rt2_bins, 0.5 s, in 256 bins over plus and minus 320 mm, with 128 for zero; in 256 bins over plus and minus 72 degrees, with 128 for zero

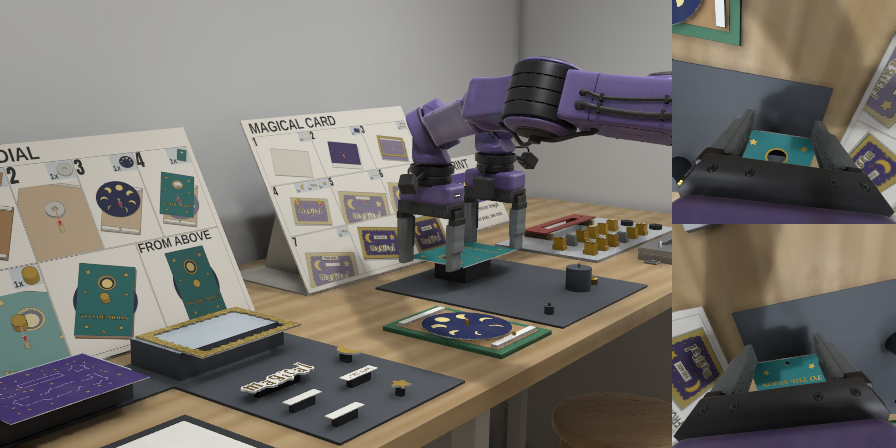R 541 -200 47, 0 -1 -100, -97 25 0, 80. L 590 -15 47, 0 1 -100, 97 -25 0, 80. Camera 62 1436 411, 42 -88 -20, -90 -43 0

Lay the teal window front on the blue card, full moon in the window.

0 117 143 132 128 127 108 37 130 138 132 128 129 108 38
